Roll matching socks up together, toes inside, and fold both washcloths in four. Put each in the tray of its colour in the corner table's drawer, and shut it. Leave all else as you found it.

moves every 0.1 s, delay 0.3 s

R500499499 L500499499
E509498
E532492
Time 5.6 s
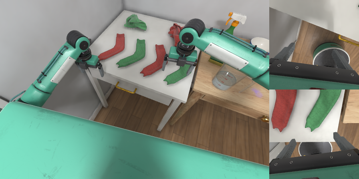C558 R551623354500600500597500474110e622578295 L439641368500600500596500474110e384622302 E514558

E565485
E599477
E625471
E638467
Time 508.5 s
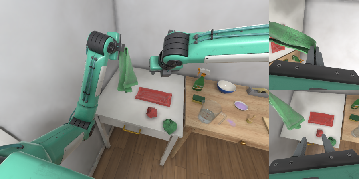C544 R527584366498580561600499504044e609516292 L483574407526549583515413547003e439626324 E516544

R504524499512504499500e497516509 L502496498501499500500
R504523499512504499500e495517510 L504496498501498500500
R503523499512504500500e496522511 L507495497502496500500
R504523499512504500500e496525511 L511494497504493500500
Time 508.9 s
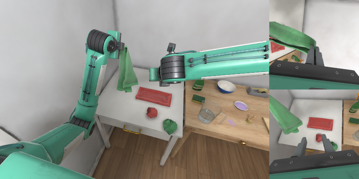C544 R528592366502570571600499499044e609521295 L483572407526549584514413546003e440626325 E516544

R504524499512504500500e495527511 L515494496505492500500
R504522499512504500500e493528511 L516494496506491499500
R503521499512503500500e493527510 L516495497506491499500
R501520500512502499500 L516495496505491500500
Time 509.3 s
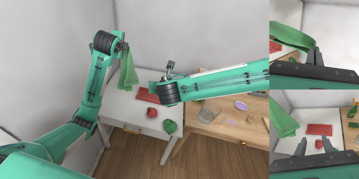C544 R530603366507557582600499492044e607530299 L487571406519546587511411544003e443625325 E516544

R499518502512501499500 L515495496505491500500
R497515503513500499500 L514495496505492500500
R495513503513499499500e488522508 L513496496505492500500
R494511503512499499500e488521507 L513495496505492500500
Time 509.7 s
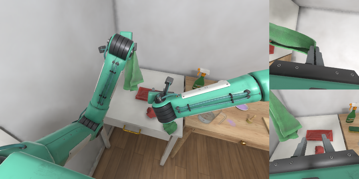C544 R530612367511541590599500488044e604541303 L493569405508539592506408538003e449625324 E516544

R493510503512499499500e486521507 L513495496505493500500
R493511503512498499500 L513495496505493500500
R493510504513498499500e492528503 L513495496505492500500e507499499
R494511504513498500500e497537500 L513496496505492500500e513495501
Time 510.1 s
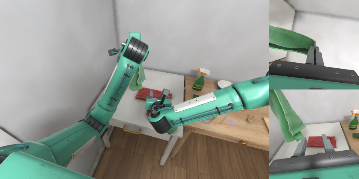C544 R528617369510524596599500489044e599550307 L499567404497532595502405532003e455625324 E516544

R494511503512498499500e500540497 L514495496504492500500
R494510503512498499500e498539496 L515495496504493500500
R494510502513498499500e497538495 L513495496505493500500
R493510502512498499500e496536494 L512495495505493499500
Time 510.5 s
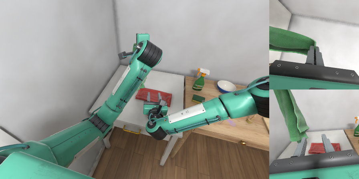C544 R526623371508506600600501492044e596562308 L505566403486526595498404526003e460624323 E516544

R493509502510499499500e495532494 L510496496504493499500
R495507502509499500500e495524495 L509497497503494500500
R496506500507499500500e496518496 L507498497503496500500
R497504500505499499500e499514496 L505497497503497500500
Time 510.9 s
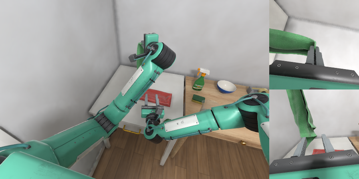C544 R523627373505488599600500495044e595578306 L510565402476520595496402520003e466622323 E516544

hold
hold
hold
hold
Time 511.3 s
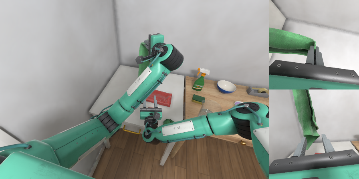C544 R521630373504479598600500496044e593587304 L513564401470517594495401516003e470620323 E516544

hold
R499499499 L498499499
hold
R499500499 L498499499
hold
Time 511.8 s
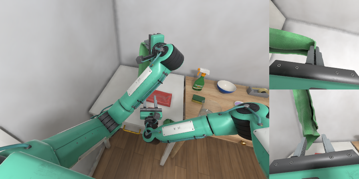C544 R521630373504479598600500496044e593587304 L513564401470517594495401516003e470620323 E516544

R499499499
hold
hold
hold
